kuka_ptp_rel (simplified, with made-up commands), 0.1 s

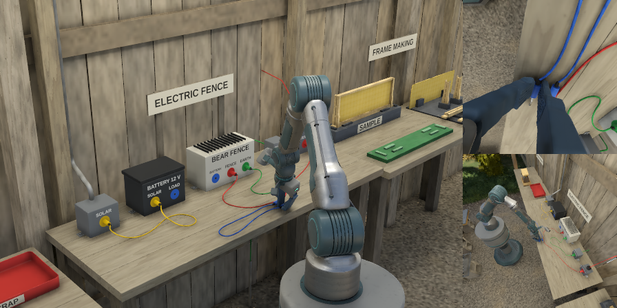R joints 54 38 109 -14 14 71, 370 -494 15, 14 -30 -94, 91 -33 24, 12. Torso joints 166. Base. Camera -340 1415 1111, 40 -83 -40, -90 -43 0

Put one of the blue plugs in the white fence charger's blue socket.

PTP_REL {A1 0.05, A2 -1.15, A3 -0.09, A4 1.27, A5 1.23, A6 -1.34}
GRIP(5.6)
